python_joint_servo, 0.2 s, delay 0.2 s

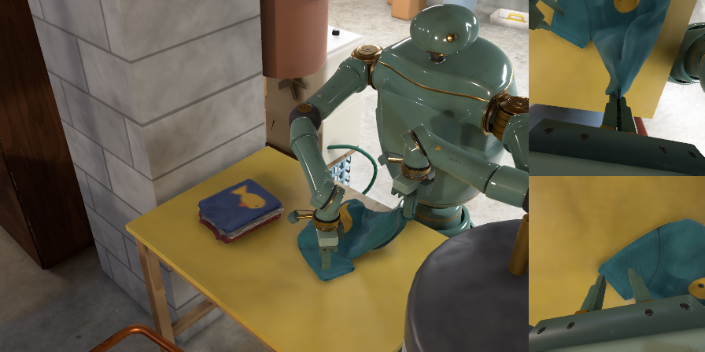R joints 93 -1 -97 61 -124 95 73, 566 29 49, 0 0 -100, -63 -78 0, 40. L joints 103 44 -86 133 129 -113 36, 383 148 178, 0 0 -100, -100 1 0, 4. Torso joints 218. Base. Camera 1382 776 1098, -52 -63 -58, -75 66 -3
right.servo_j([1.631, -0.017, -1.698, 1.056, -2.165, 1.650, 1.281])
right.gripper.move(0.040)
left.servo_j([1.791, 0.760, -1.507, 2.321, 2.245, -1.973, 0.631])
left.gripper.move(0.004)
torso.move(0.218)
base.move(0.000, 0.000, 0.000)

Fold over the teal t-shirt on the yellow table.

right.servo_j([1.608, -0.027, -1.698, 1.024, -2.180, 1.631, 1.328])
left.servo_j([1.791, 0.760, -1.507, 2.322, 2.245, -1.973, 0.630])
left.gripper.move(0.000)
